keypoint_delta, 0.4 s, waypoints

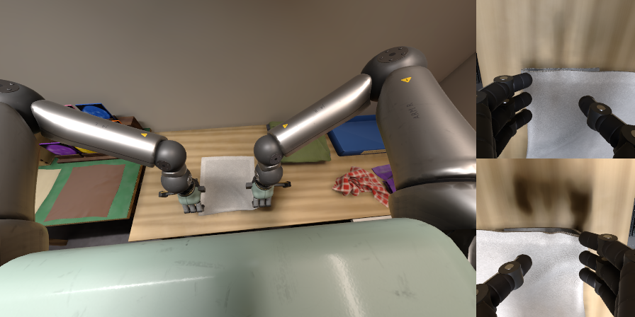R 83 627 220, -1 100 8, 8 8 -99, 52, tips 0 -36 144, 23 33 146, 0 34 147, -23 34 146. L -166 623 199, -1 100 9, -8 -9 99, 51, tips 0 35 145, 23 -34 147, 0 -34 147, -23 -34 146. Base. Head -5 58. Camera 1483, 0 85 53, 100 0 0

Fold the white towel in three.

R511475584501508484502495475t500500500i500500500m500501500r500500500 L474477577501507483502494474t500500500i500500500m500500500r500500500 B500500500
